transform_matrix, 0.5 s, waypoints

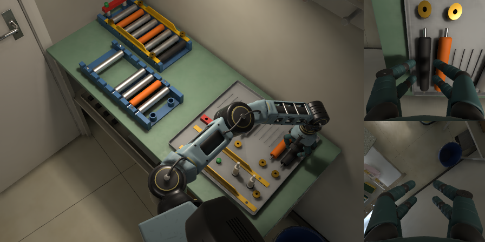R 594 -329 155, 0 0 -100, 36 93 0, 32, tips 19 -25 131, 19 24 131, -19 24 130, -19 -24 131. L 614 294 70, 0 0 -100, -36 93 0, 33, tips 19 24 131, 19 -25 131, -19 -25 131, -19 25 131. Base. Camera -45 -88 1264, 23 47 -85, 90 -43 0
right matrix: -0.932 0.362 0.004 0.594 0.362 0.932 -0.001 -0.329 -0.004 0.001 -1.000 0.155; gripper: 0.032; thumb: 0.019 -0.025 0.131; index: 0.019 0.024 0.131; middle: -0.019 0.024 0.130; ring: -0.019 -0.024 0.131
left matrix: -0.935 -0.356 0.000 0.614 -0.356 0.935 -0.002 0.294 0.001 -0.002 -1.000 0.070; gripper: 0.033; thumb: 0.019 0.024 0.131; index: 0.019 -0.025 0.131; middle: -0.019 -0.025 0.131; ring: -0.019 0.025 0.131
base: 0.000 0.000 0.000

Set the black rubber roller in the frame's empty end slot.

right matrix: -0.932 0.362 0.004 0.594 0.362 0.932 0.000 -0.329 -0.003 0.001 -1.000 0.155; gripper: 0.033; thumb: 0.019 -0.024 0.131
left matrix: -0.934 -0.357 0.004 0.614 -0.357 0.934 -0.001 0.294 -0.003 -0.002 -1.000 0.025; gripper: 0.011; thumb: 0.019 0.017 0.130; index: 0.019 -0.017 0.130; middle: -0.019 -0.017 0.130; ring: -0.019 0.016 0.130
